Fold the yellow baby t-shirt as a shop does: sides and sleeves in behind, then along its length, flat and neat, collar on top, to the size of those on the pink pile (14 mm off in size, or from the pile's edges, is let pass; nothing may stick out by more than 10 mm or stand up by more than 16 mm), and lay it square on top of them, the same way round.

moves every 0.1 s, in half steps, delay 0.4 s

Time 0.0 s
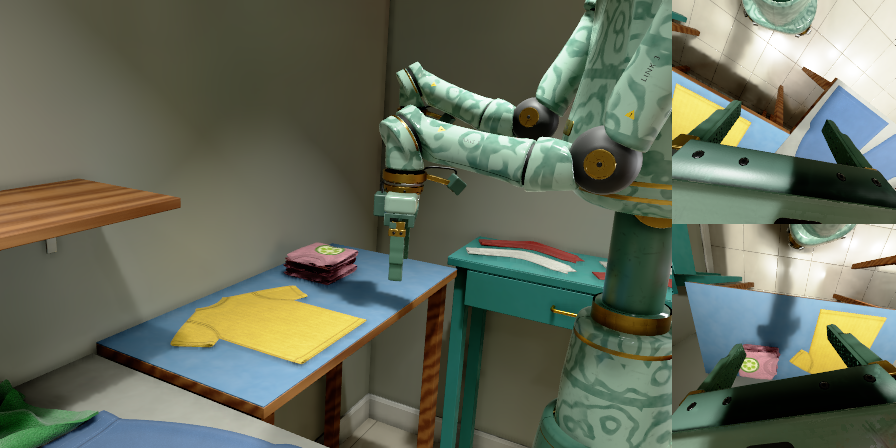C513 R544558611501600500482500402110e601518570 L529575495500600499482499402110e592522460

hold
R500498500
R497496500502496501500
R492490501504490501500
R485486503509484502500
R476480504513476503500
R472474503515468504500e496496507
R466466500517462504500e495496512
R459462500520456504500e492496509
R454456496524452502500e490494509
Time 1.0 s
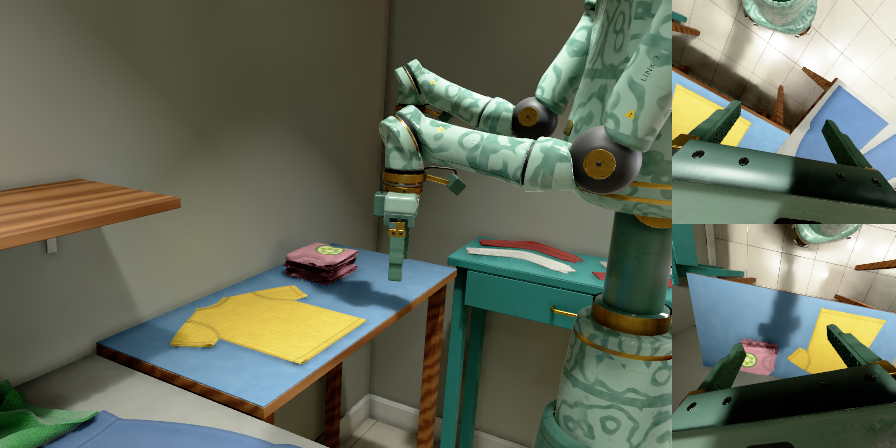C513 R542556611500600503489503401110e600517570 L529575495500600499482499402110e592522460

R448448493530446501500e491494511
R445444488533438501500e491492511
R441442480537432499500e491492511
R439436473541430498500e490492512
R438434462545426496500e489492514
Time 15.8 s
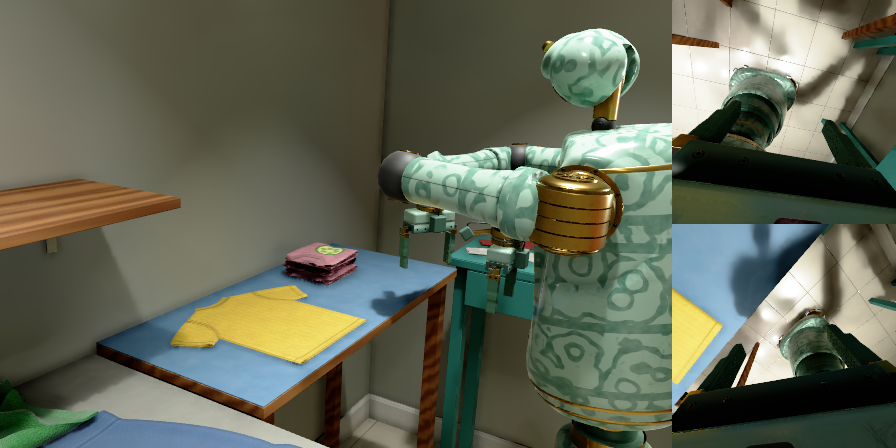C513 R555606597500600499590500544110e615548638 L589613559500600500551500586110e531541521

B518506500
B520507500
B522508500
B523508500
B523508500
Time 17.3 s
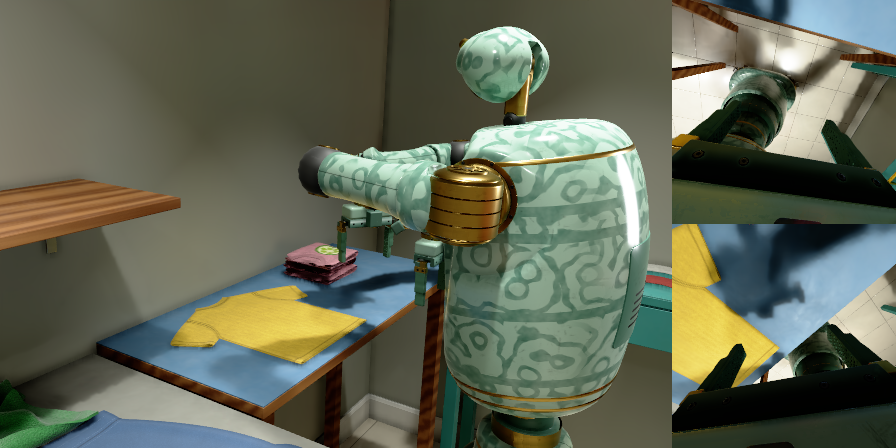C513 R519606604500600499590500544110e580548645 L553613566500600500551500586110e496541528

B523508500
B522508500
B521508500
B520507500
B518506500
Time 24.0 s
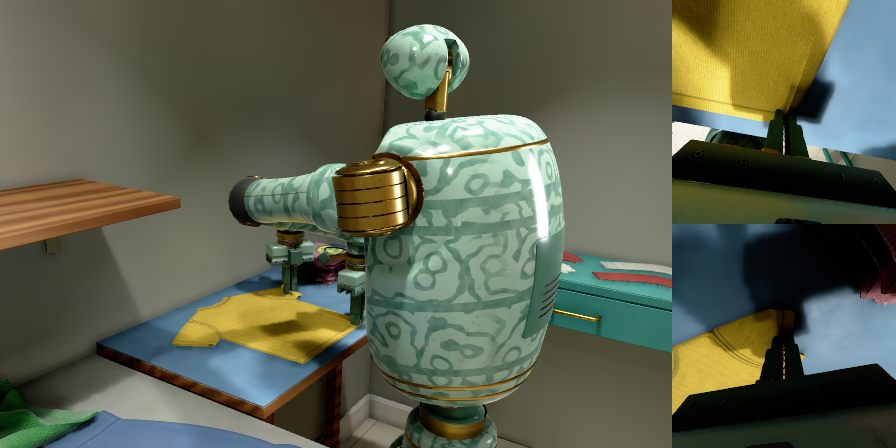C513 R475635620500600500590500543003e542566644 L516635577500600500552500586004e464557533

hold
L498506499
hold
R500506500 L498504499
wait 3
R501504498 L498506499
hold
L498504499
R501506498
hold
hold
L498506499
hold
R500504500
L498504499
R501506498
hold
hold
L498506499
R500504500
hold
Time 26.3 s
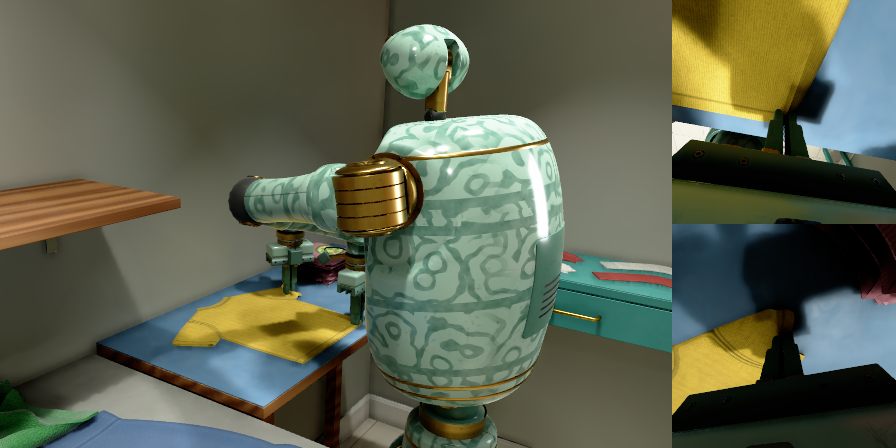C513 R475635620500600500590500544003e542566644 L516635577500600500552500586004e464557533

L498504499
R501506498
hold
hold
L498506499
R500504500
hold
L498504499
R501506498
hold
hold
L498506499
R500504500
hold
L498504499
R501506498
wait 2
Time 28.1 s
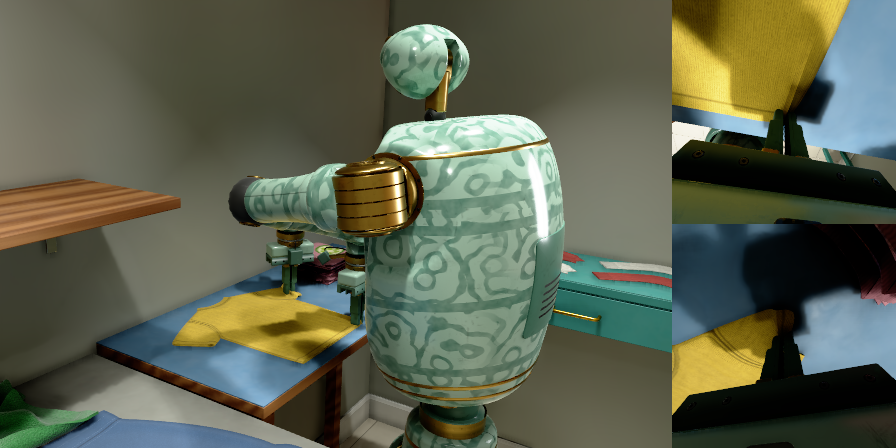C513 R475635620500600500590500544003e542566644 L516635577500600500552500586004e464557533

L498506499
R500504500
hold
L498504499
R501506498
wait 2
R500492497500492500500 L498500499502500501500
R498478496500486500500 L498496499
R497468495500484500500 L497492497
R496466492500482500500 L498488496
R495468488500482500500 L498488496
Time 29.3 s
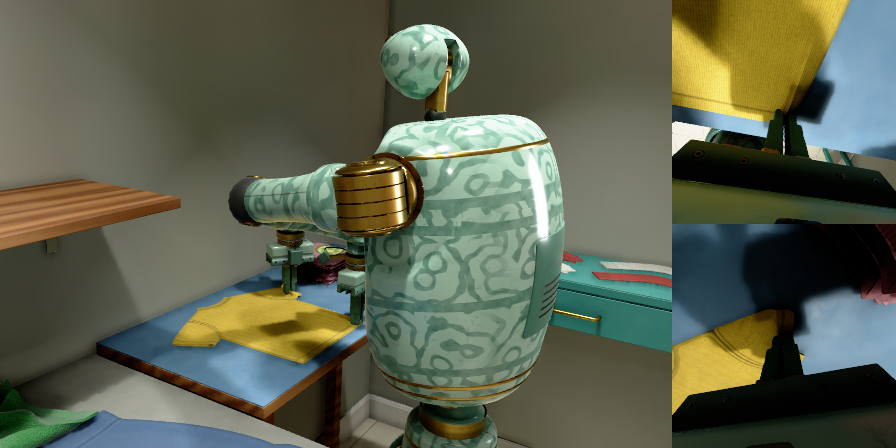C513 R475635620500600500590500544003e542566644 L516635577500600500552500586004e464557533

R493470486500482500500 L498490496
R492472485500484500500 L497490495
R488472483500484500500 L497490495
R488474480500484500500 L498490493
R487476479500484500500 L496492492
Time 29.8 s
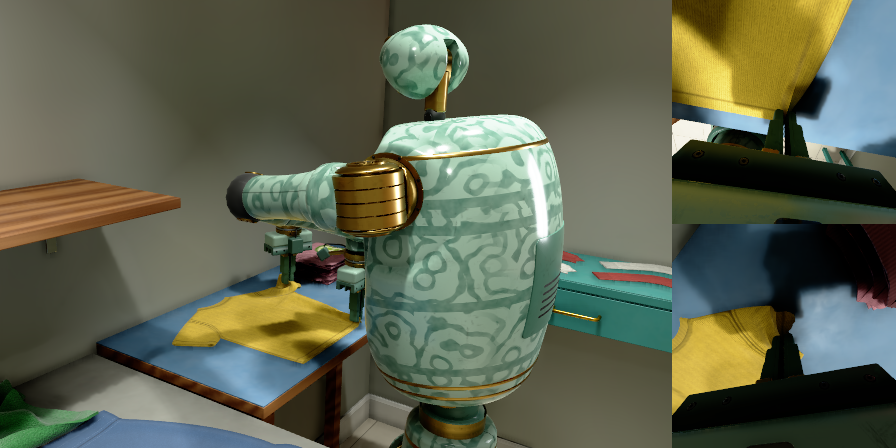C513 R474627618500600500581500558003e541563645 L515633576500600500552500586004e463555533

R486478476500482500500 L496492492
R486480476501482498500 L496492492
R486482473503484497500 L495494491504500498500
R483484470507484495500 L495494491507500495500
R481488469508484494500 L495496491507500495500
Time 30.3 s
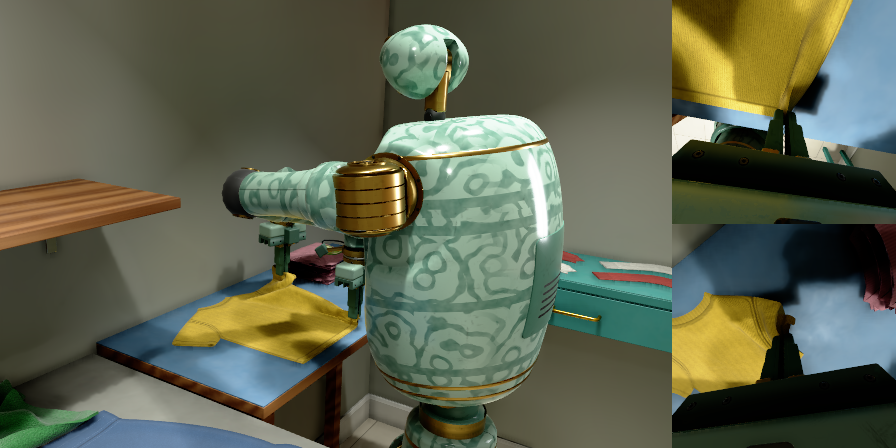C513 R471621613500600500572500569003e536560644 L514630575500600500552500586004e461553532

R481490469507484495500 L495496491507500495500
R483492470507482495500 L496496489508500494500
R483494470508482494500 L495498491509500495500
R480496468508484494500 L493498489508500496500
R483500470507486495500 L495498491507500495500
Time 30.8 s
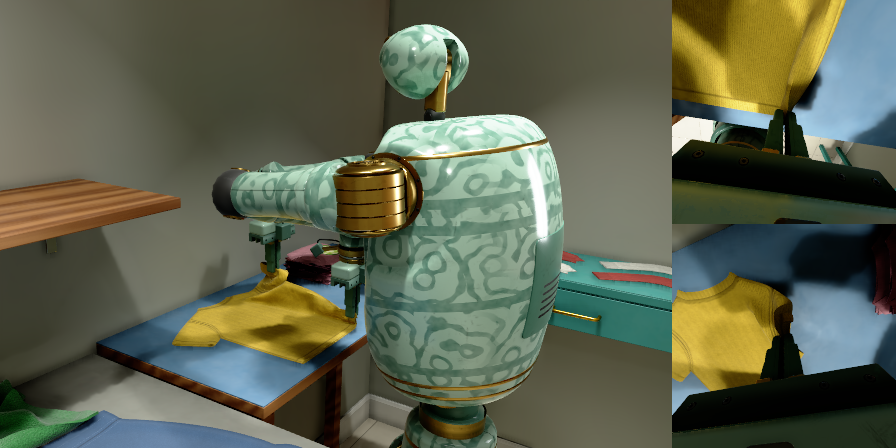C513 R466616605503600505559494580003e528557638 L513629572503600505551494586004e457552528

R491500482504490498500 L497498495505500497500
L500500497
R501500498500500500500
hold
hold
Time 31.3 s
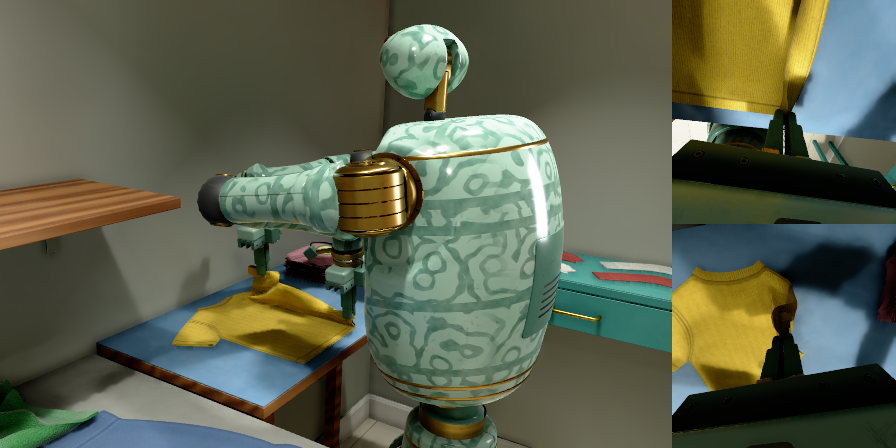C513 R461615597507599512546486588003e518555630 L511628569507599512551486585004e452554521

R500498500
hold
R498500496501496498500
R488502483504490495500 L497498495504500498500
R482506472506486492500 L495498491507500495500
R479508469508484494500 L495498488508500494500
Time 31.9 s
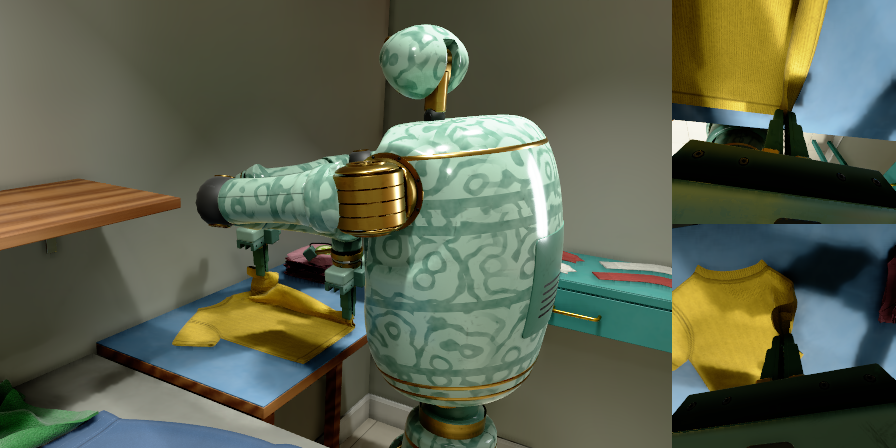C513 R461615597507599512545486588003e518555629 L511628569507599513551485585004e452555521

R482510472508484494500 L495500488509500495500
R483514473506484492500 L496500489509500495500
R483516473505484491500 L496500489508500494500
R484518476506482492500 L495502491507500495500
R500498500500500500500 L500500500500500500500
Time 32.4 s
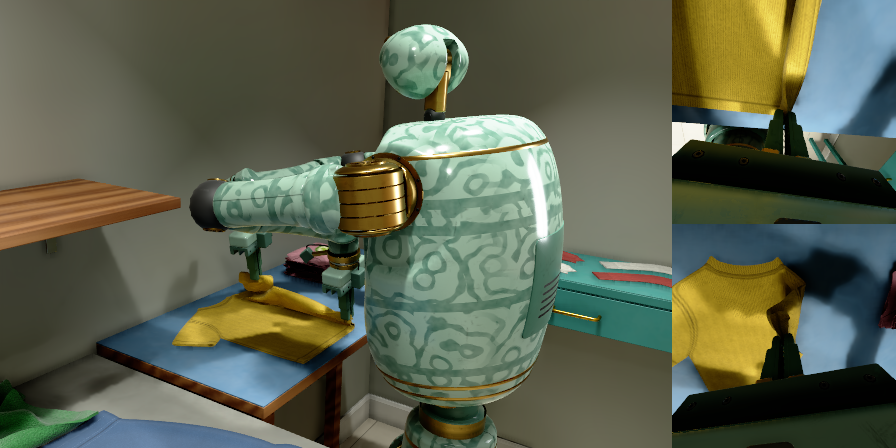C513 R457616592511598517536480591003e512555621 L510628567510598517551480584004e449556517

hold
hold
hold
hold
hold
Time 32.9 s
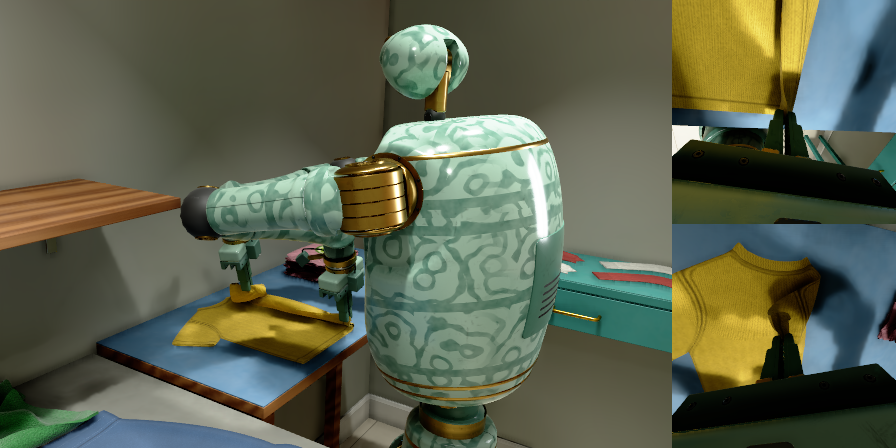C513 R454620586514596523523474594003e507557612 L510628566513597522550475583004e447558512

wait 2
R496506492501488496500 L500498497495500503500
R492514485503474490500 L499498494489500507500
R490516484506470489500 L499500494488500508500
R490516484506472489500 L498502496488500508500
R490518487505480491500 L500504497489500507500
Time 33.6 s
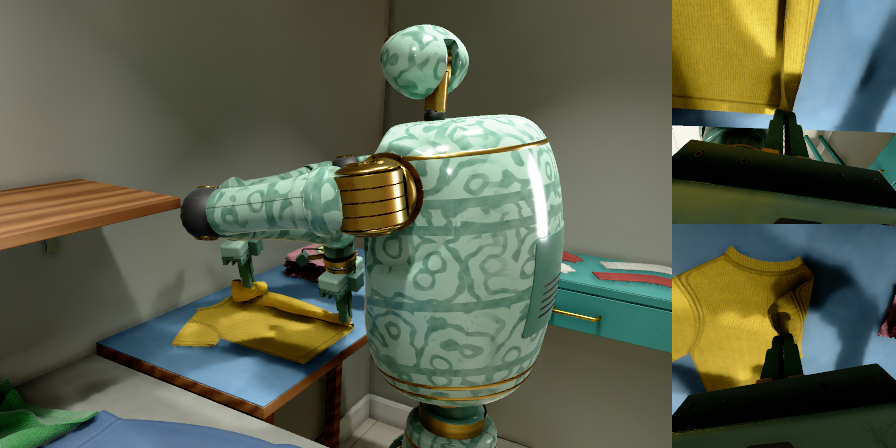C513 R455619587514597521527476593003e508557613 L510628566513597522550475583004e447558512

R492518488505490494500 L501504496489500507500
R493518489507494495500 L498506496489500507500
R493518489508494494500 L498506496491500505500
R494518492507494495500 L498506496493500505500
R497518495504494495500 L500508497493500505500
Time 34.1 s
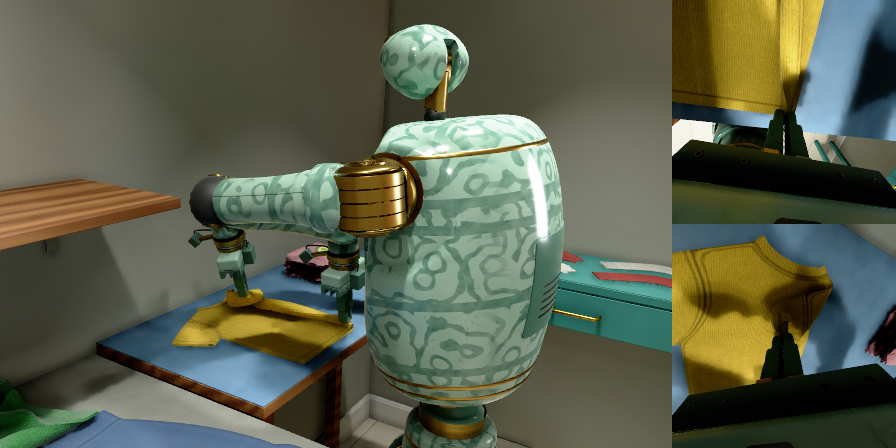C513 R452623583518594529502470596003e504560603 L509629565507599511551487585004e450554518

R498518496503494497500 L501508498493500505500
R498516496503496497500 L501508498495500503500
R500510497 L500504497
hold
hold
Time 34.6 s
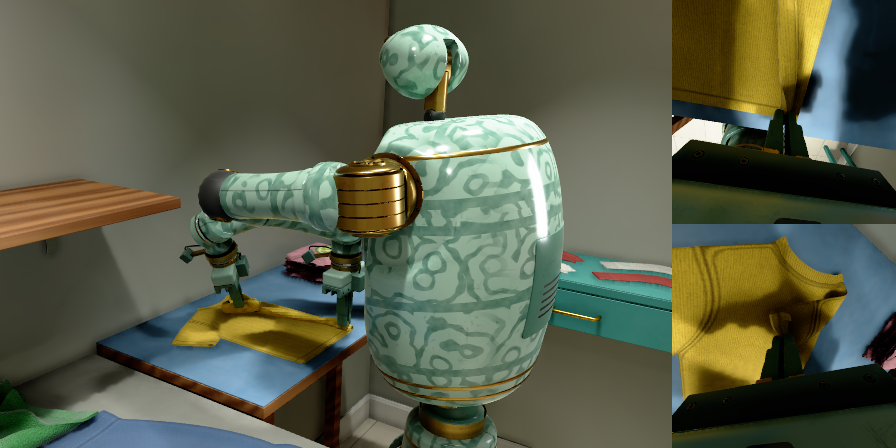C513 R450628581521591535496466594003e503563592 L509630564502600504552496586004e453552523

hold
hold
hold
hold
R502498501
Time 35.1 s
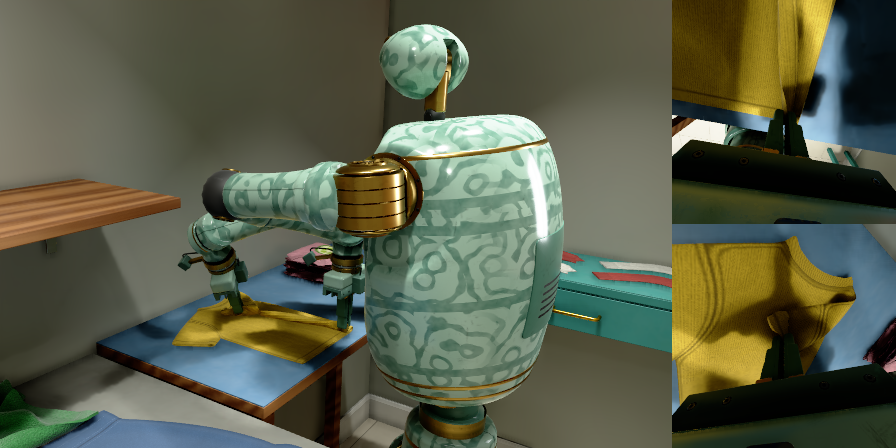C513 R450631581522591536493464593003e502564589 L508632564500600500552500586004e454552524

hold
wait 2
R502500501495498503500 L502502501
R503502503488498508500 L503504503
R505504504485500508500 L505506504
R503504503485502508510 L503506503500500500506
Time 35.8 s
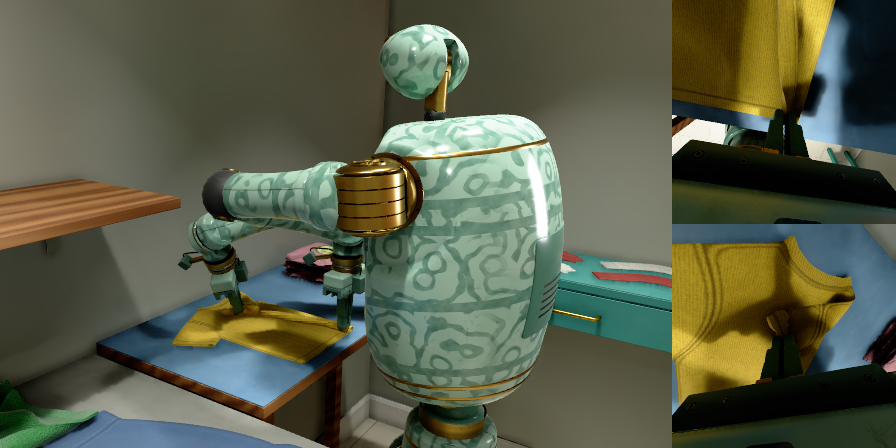C513 R450631581522591536493464593003e503564589 L508632564500600500552500586004e454552524

R503502497485500508507 L501502498
R501498493484500510511 L497500495500500500511
R500498490483500512500 L496500492
R500498490484500510520 L496500492500500500515
R502498486485500508500 L493498489
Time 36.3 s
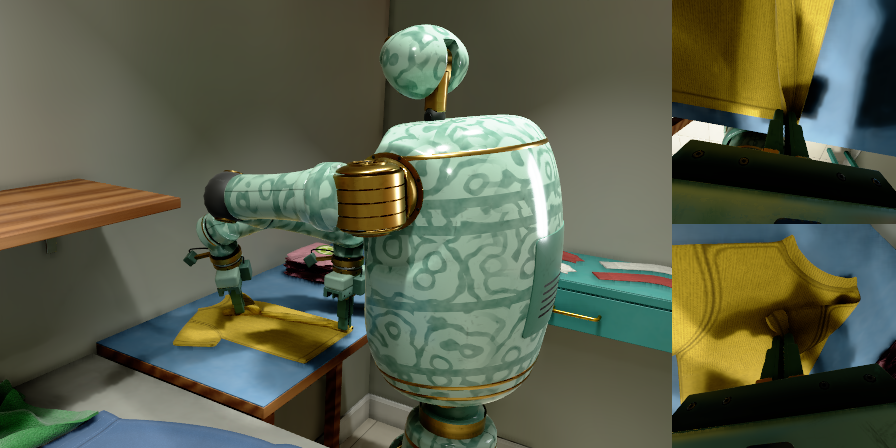C513 R450632581516595527495473596009e505565599 L509633564500600500552500586009e454553524

R503500484485500508515 L490498487500500500515
R501500483485500508500 L492500485
R500500484486500507500 L493500486
R500498490 L496500492
R501498496497500503500
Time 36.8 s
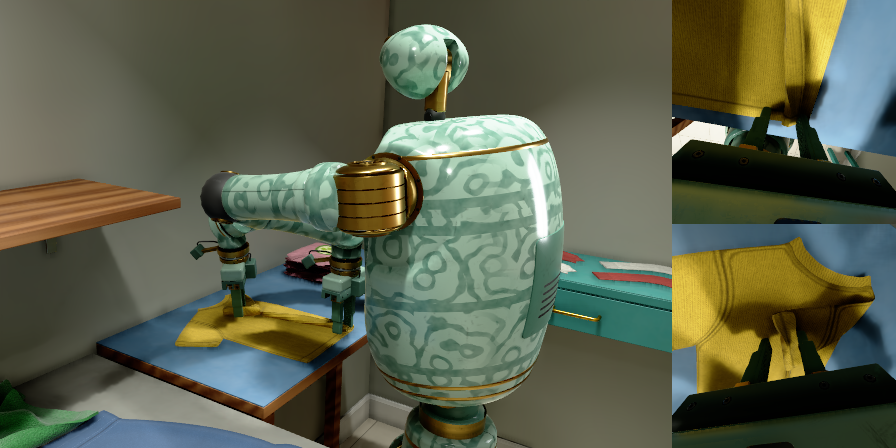C513 R451632579508599514497487599035e509567608 L508633563500600500551500586035e453553523

hold
R502500501500500500500
hold
hold
hold
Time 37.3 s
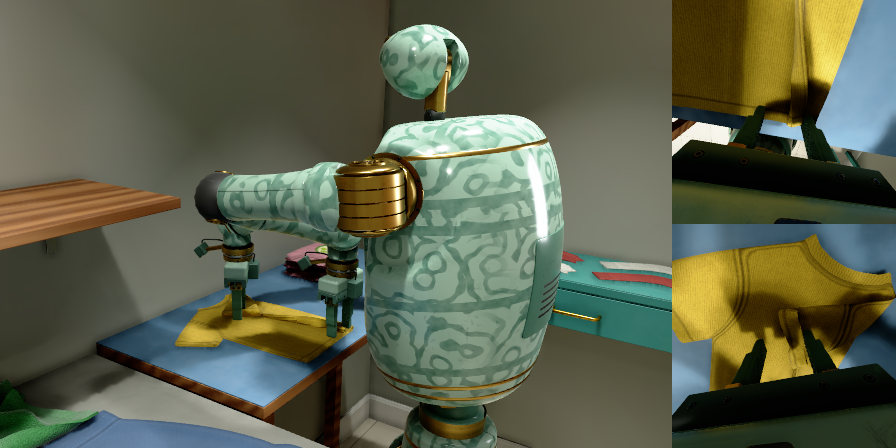C513 R451632576501600503497497600050e511569612 L506633560500600500552500586050e451553520

R500500500492500504500 L501498498493500505500
R500502500485500508500 L501498498488500508500
R502502501483500512500 L502498501487500510500
R501502498484500510500 L500498500488500508500
R501502493489500507500 L497500495493500505500
R500500487 L493500489496500502500
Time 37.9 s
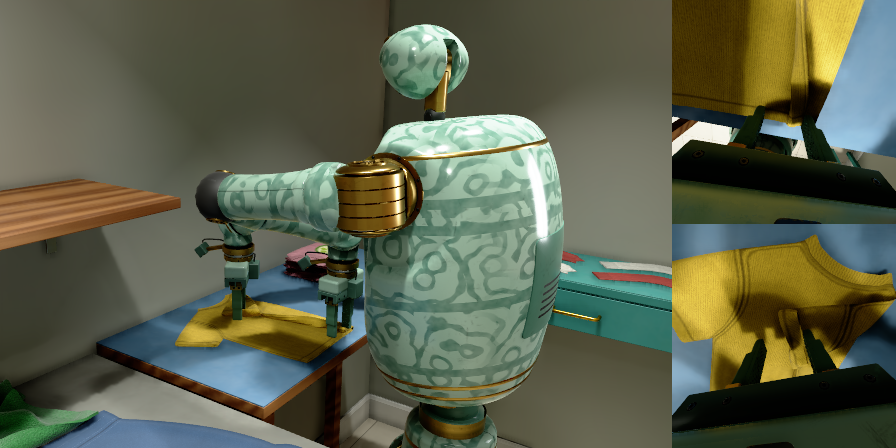C513 R451632576500600501497499600050e512570613 L506633559499600498551502586050e452552522

R502500486 L492500488
R503500484 L492500488
R502500486499500502500 L495498488
R500498484 L495498488499500502500
R502498486 L493500489
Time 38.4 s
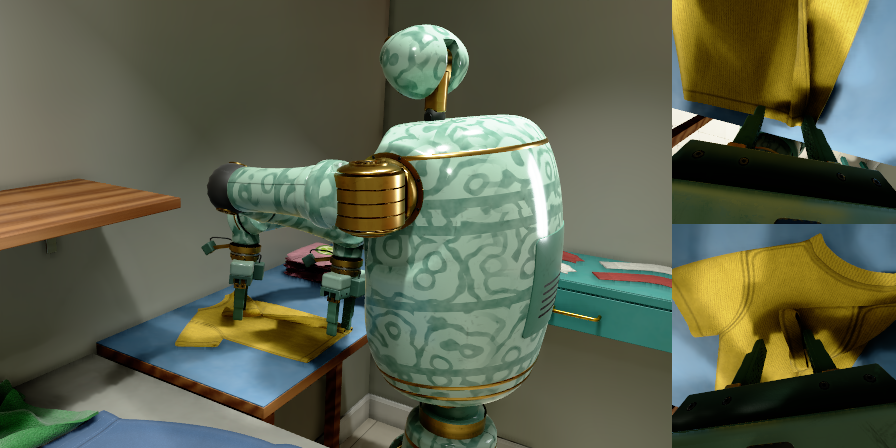C513 R451633575493599489497511599050e516573617 L506633559494599489551512585050e455550526

R502498486 L493500489
R500498484499500502500 L493498489499500502500
R500498484 L493498489
R502498486 L495498491
R502498486497500500500 L495498488499500502500
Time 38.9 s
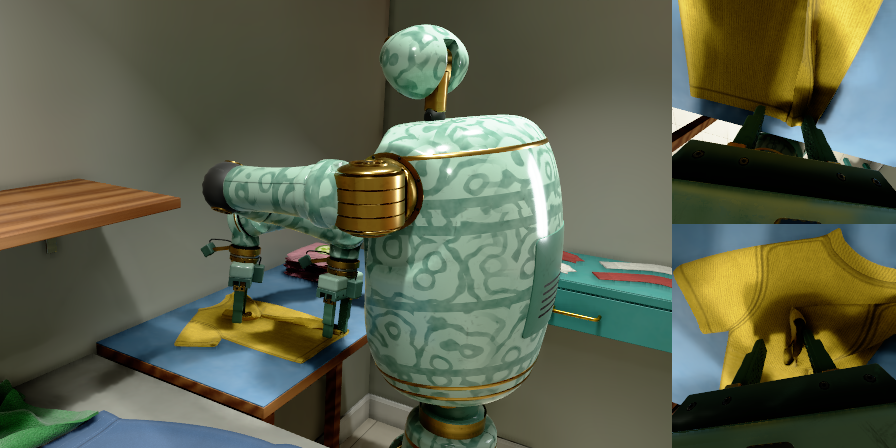C513 R451633571493599488497511599050e516574616 L504633556493599489551513585050e454549524

R500498487 L495498488
R500498487 L495500491497500500500
R502498491 L497500495
hold
hold
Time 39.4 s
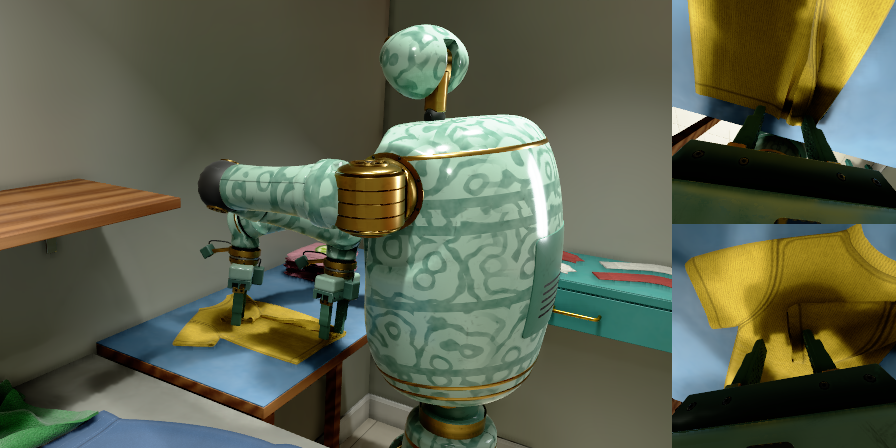C513 R451632566492599487497513599050e515574614 L502632553492599488551515585050e452548523

R500488500 L500490500
R502476501 L500482500
R502472501 L503478500
R504474501500500500495 L503480503500500500481
R512468510501508498500 L506488515503500500500
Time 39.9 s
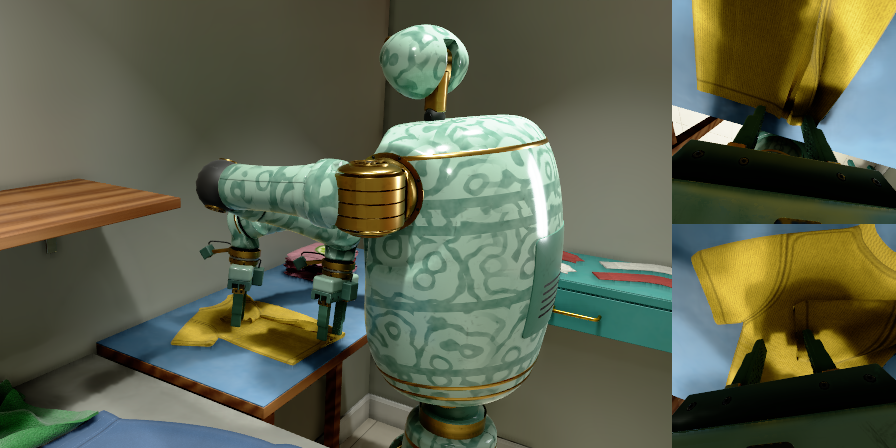C513 R451632565492599487497513599050e515574614 L501632551492599487551516585050e452548522

R519462518504518495490 L508494528505500497464
R523462522504522493500 L509496533505500497500
R525460523504524493492 L506498534505500497496
R525462526504526495500 L505502525
R525466529504528495493 L503508515504500498493
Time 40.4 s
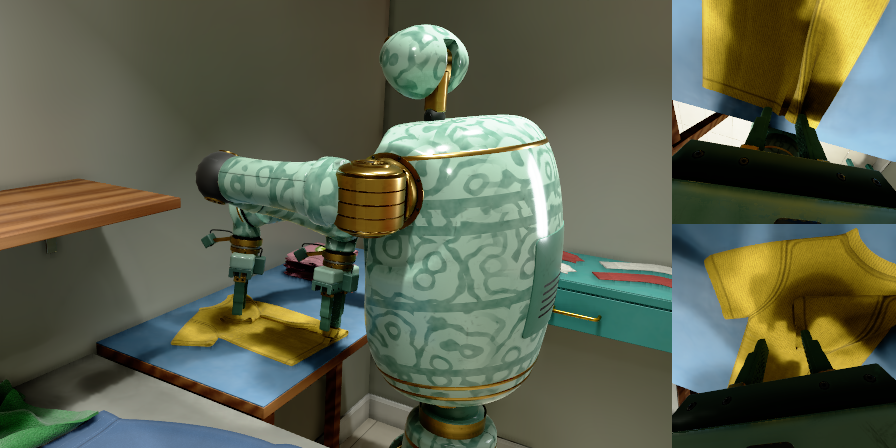C513 R452625566492599487499513599045e514570617 L501628553492599488551515585031e452544523

R528466529502528494500 L501512511
R527468527502528494497 L500512510
R521476525501522496500 L502510507501500498500
R517484520500514497500 L500508503
R514488517498510499500 L500508500
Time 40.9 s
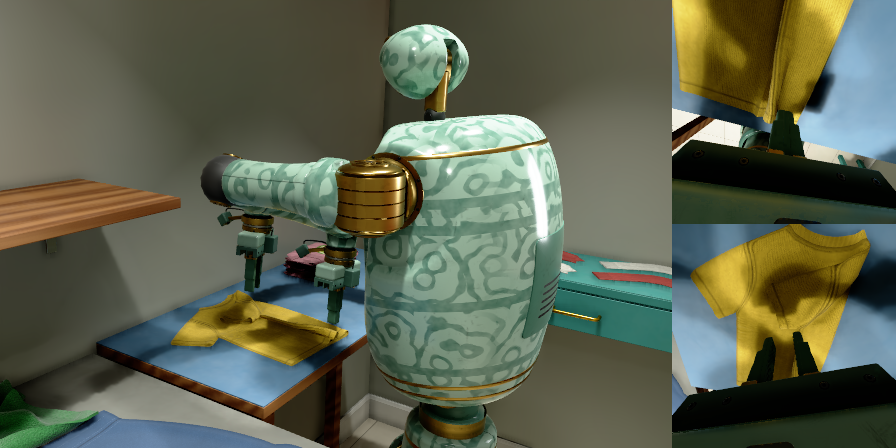C513 R459615573494600493524508597025e516562625 L503628560495600492551510585000e453546524

R513488516498510499500 L501508498
R508492509
R503498503501502498497 L500502500
L500500500
hold
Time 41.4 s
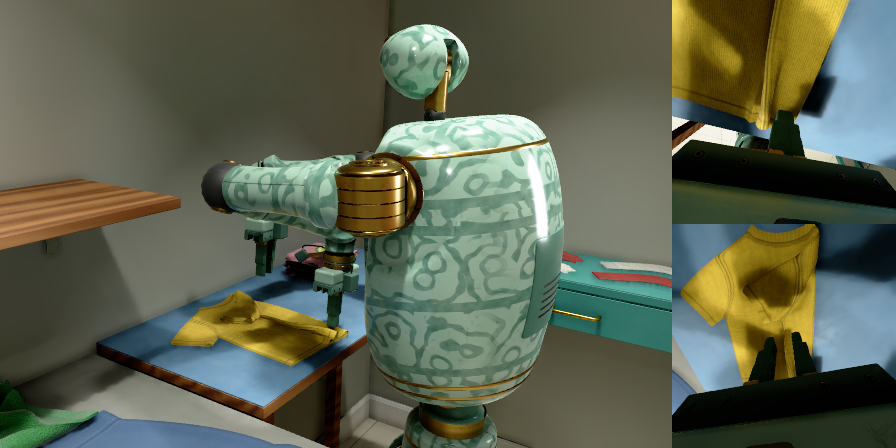C513 R464609579496600494541507591022e520556631 L502631562496600493551509585000e453549524

R501498498
hold
hold
hold
hold
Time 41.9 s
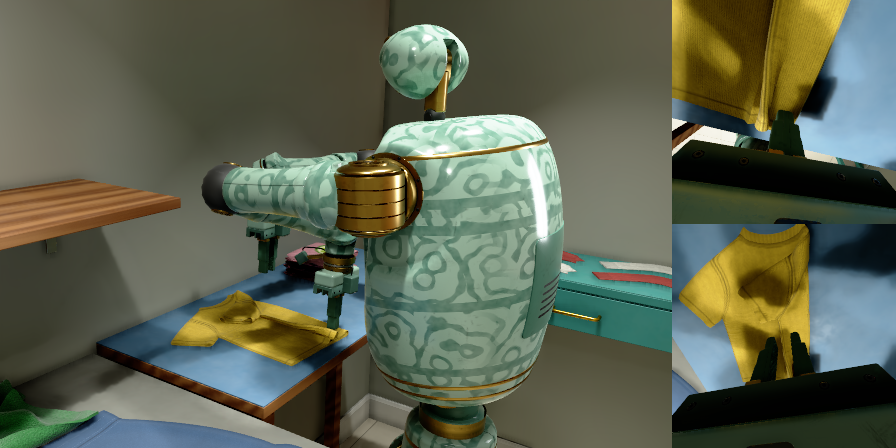C513 R465608581497600494544507590019e521555632 L503632562496600493551509585000e454550524

L501500498
hold
L500502500
L500502500
hold
L501502498
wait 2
L500500500
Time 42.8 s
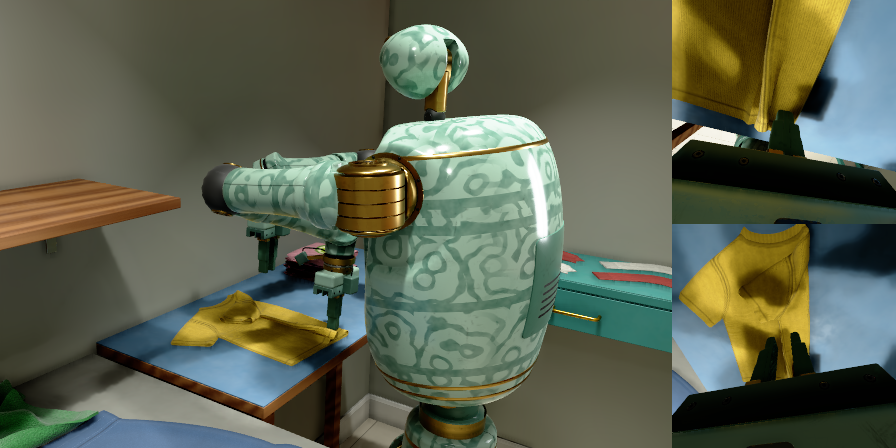C513 R465608581497600494544507590019e521555632 L503633562496600493551509585000e454550524

L500502500
hold
L502502501
L505502504
L508500506
L506500508
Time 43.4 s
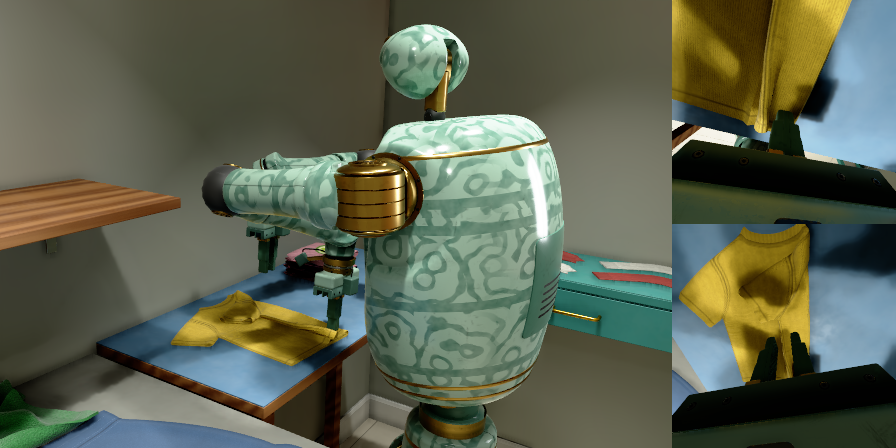C513 R465608581497600494544507590019e521555632 L503633562496600493551509585000e454550524

L506502508
L508502506
L506500508
L506500508
L506502508
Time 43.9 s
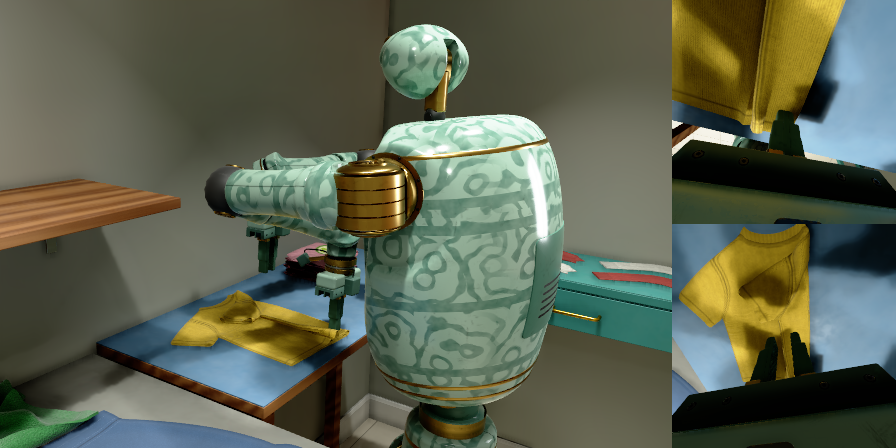C513 R465608581497600494544507590019e521555632 L503634563496600493551509585000e455551526

L506502508
L506500508
L506500508
L506502505
hold
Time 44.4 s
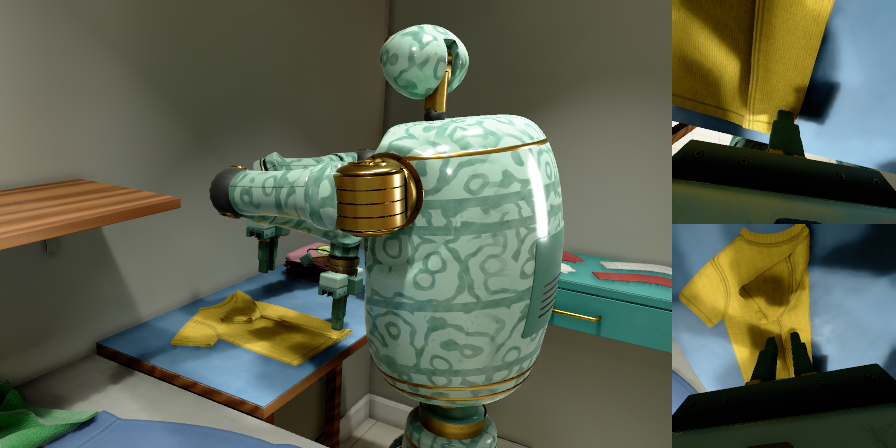C513 R465608581497600494544507590019e521555632 L505634566496600493551509585000e457552527

hold
hold
L500492500
L500484500503500500500
L503480500
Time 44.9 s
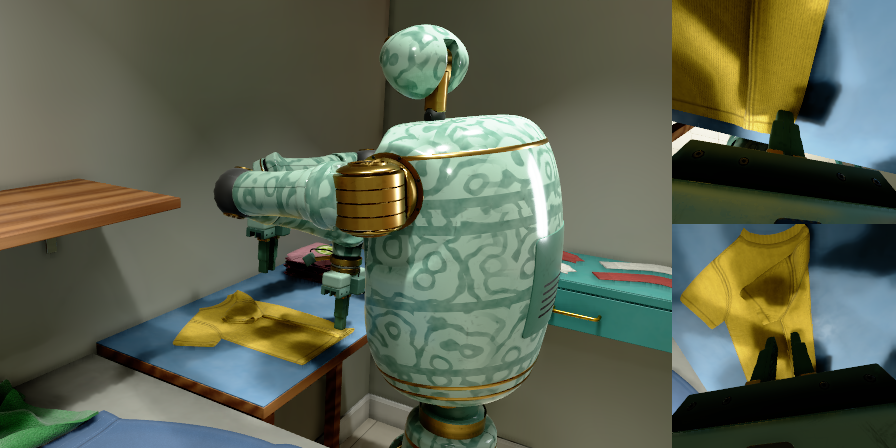C513 R465608581497600494544507590019e521555632 L506635567496600493551509585000e458552529

L503480500501500498510
L502478501501500498507
L502474501501500498500
L502472501501500498506
L500474500501500498500
